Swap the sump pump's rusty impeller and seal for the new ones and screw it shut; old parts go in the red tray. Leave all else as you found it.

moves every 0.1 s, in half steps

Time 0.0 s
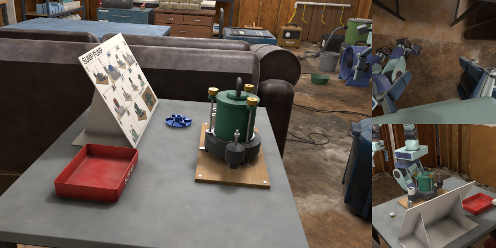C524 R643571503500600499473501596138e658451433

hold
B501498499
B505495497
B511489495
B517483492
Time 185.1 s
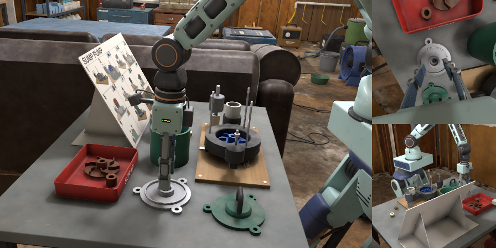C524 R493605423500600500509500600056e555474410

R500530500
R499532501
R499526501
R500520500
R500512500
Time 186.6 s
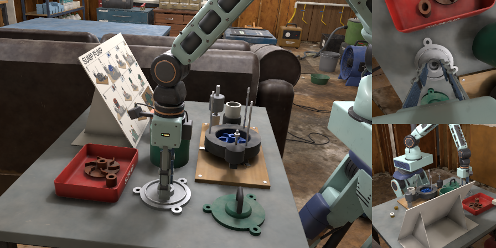C524 R493613423500600500509500600039e551478410

hold
R500490500
R500478500
R503448503
R507420507
R513402515
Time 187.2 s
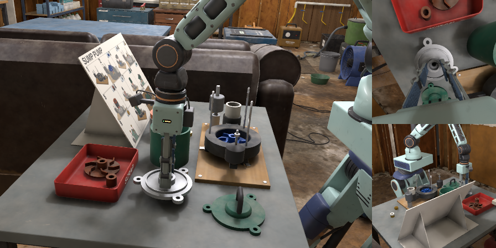C524 R494603424500600500509500600039e556472411

R523398525
R532406535e556446520
R539412546
R547422555
R551428562
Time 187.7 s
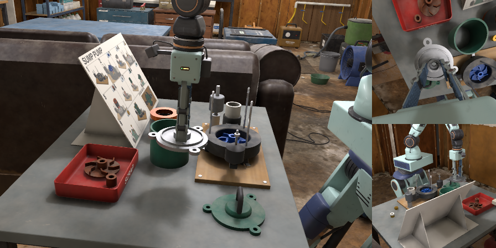C524 R502578434499600500509500600039e572457418

R556434565
R556438565
R556440565
R558438566
R558438566
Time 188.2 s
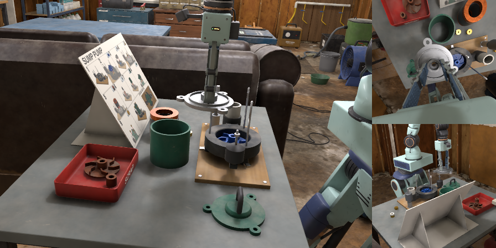C524 R518561452499600500509500600039e591447431

R555440566
R558442569
R558450569
R552476560
R543504550
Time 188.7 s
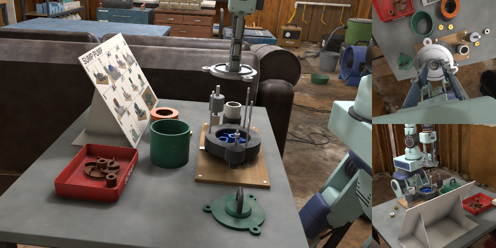C524 R533549470499600500509500600039e609443443

R531538537
R520558525
R509558513
R503540506
R501522501
